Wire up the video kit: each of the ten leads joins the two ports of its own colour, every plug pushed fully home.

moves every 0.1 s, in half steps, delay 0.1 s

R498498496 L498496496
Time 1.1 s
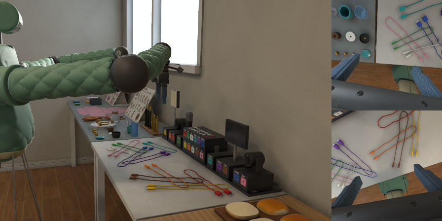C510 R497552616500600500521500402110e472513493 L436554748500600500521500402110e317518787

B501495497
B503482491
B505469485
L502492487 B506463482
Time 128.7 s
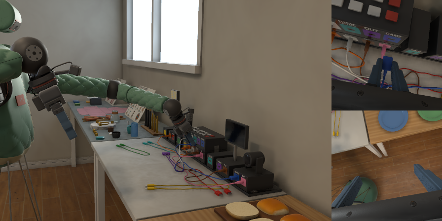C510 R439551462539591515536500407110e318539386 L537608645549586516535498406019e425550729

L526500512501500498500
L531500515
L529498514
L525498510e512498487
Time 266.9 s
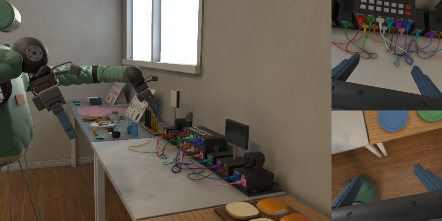C510 R439551462539591515536500407110e318539386 L492570657553584512522500402110e394530755

done
